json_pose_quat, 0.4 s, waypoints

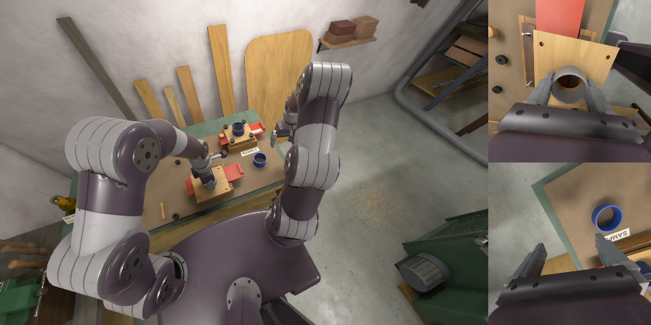R 404 -390 998, 1 0 -100, 23 97 0, 94. L 351 -5 980, 0 -1 -100, -100 0 0, 61. Base. Camera 7 -28 1612, 50 -20 -84, -37 -93 0
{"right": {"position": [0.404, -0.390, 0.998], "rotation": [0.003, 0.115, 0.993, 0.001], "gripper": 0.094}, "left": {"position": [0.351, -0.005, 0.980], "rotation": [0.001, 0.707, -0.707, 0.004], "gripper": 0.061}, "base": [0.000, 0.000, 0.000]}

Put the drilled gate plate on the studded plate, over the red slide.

{"left": {"position": [0.382, -0.010, 0.977], "gripper": 0.051}}
